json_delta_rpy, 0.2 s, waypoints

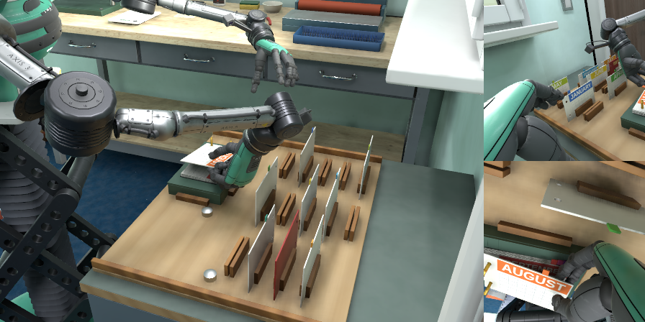R 435 -152 82, -71 65 -27, 7 -31 -95, 13, tips 15 33 124, 24 61 125, 6 60 125, -10 41 62, -21 39 56. L 573 129 137, -14 -61 -78, -55 71 -45, 96, tips 15 12 123, 21 -106 124, 4 -106 125, -13 -107 122, -28 -104 102. Base. Camera 446 -974 580, 5 86 -52, 100 -6 0

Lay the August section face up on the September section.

{"right": {"position": {"x": -0.3, "y": -0.8, "z": 2.4}, "rotation": {"roll": -0.2, "pitch": -1.1, "yaw": 0.0}, "grip": 0.15, "thumb": {"thumb_x": -0.1, "thumb_y": -0.9, "thumb_z": 1.0}, "index": {"index_x": -0.3, "index_y": 0.0, "index_z": 0.0}, "middle": {"middle_x": 0.0, "middle_y": 0.8, "middle_z": 0.4}, "ring": {"ring_x": 0.0, "ring_y": -0.2, "ring_z": 3.5}, "little": {"little_x": 0.0, "little_y": 1.0, "little_z": 3.0}}, "left": {"position": {"x": 0.3, "y": -0.1, "z": 0.1}}, "base": {"forward": 0.1, "left": 0.1, "turn_left": 0.0}}
